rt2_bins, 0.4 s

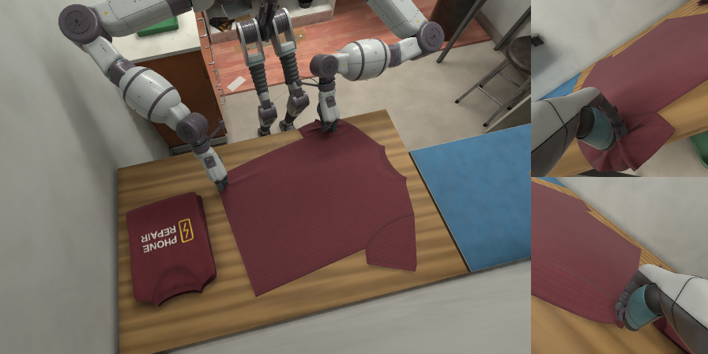R 570 -472 821, 0 1 -100, 100 0 0, 0, tips 19 57 149, 26 68 154, 6 67 152. L 509 2 819, 0 0 -100, -100 1 0, 0, tips 20 -64 147, 32 -62 152, 6 -64 153. Base. Camera 1040 -431 1801, -39 11 -92, 38 92 -5

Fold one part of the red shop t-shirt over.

0 128 128 135 128 129 130 255 128 128 128 128 128 128 128 128 128 129 128 141 128 130 130 255 128 128 128 128 129 127 128 128 128 128 128 128
